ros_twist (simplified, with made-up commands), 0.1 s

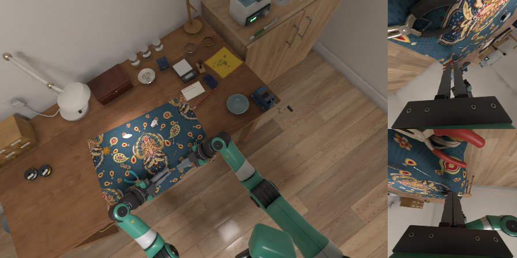R 536 75 804, 9 77 -64, -100 7 -6, 0. L 543 136 808, 29 -79 -55, 86 -4 51, 6. Base. Camera 359 4 1697, 32 -7 -95, -47 -88 -10

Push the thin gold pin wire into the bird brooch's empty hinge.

right_twist: {linear: {x: 0.000, y: -0.001, z: -0.001}, angular: {x: 0.12, y: 0.03, z: 0.00}}
right_gripper: {position: 0.000}
left_twist: {linear: {x: 0.000, y: 0.000, z: 0.000}, angular: {x: 0.00, y: 0.00, z: 0.00}}
left_gripper: {position: 0.003}
cmd_vel: {linear: {x: 0.000, y: 0.000}, angular: {z: 0.00}}
